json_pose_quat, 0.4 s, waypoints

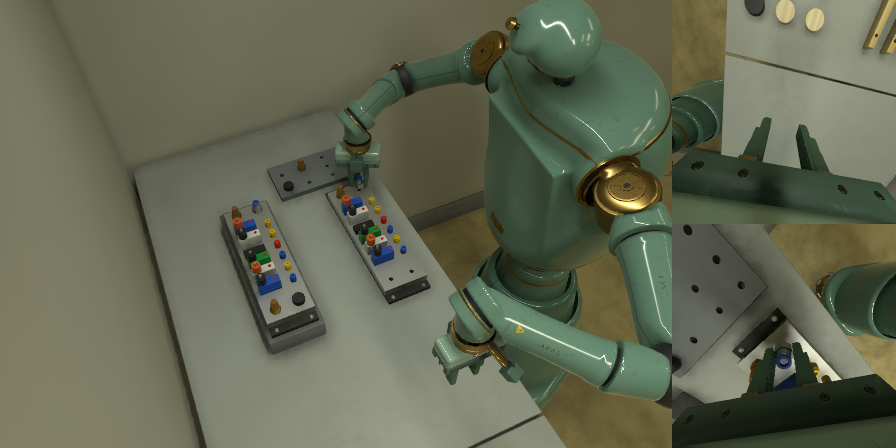R 415 -267 861, 0 0 -100, -92 39 0, 25. L 424 367 982, 0 0 -100, 99 11 0, 36. Camera 722 759 1920, -15 -64 -75, -96 28 -5
{"right": {"position": [0.415, -0.267, 0.861], "rotation": [0.000, -0.552, 0.834, 0.000], "gripper": 0.025}, "left": {"position": [0.424, 0.367, 0.982], "rotation": [0.000, -0.666, -0.746, -0.001], "gripper": 0.036}}

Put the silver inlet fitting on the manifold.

{"right": {"position": [0.415, -0.266, 0.858], "gripper": 0.000}}
